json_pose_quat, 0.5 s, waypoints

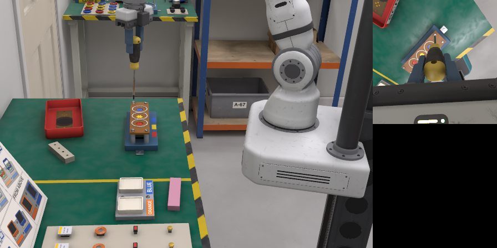R 530 -98 240, 1 0 -100, -43 -90 -1, 31. Base. Camera 135 1241 691, 15 -88 -45, -98 -19 4
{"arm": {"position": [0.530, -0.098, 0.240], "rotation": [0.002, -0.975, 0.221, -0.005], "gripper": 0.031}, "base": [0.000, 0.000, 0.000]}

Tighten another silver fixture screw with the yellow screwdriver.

{"arm": {"position": [0.532, -0.097, 0.229], "rotation": [-0.002, -0.945, 0.326, -0.004], "gripper": 0.000}}
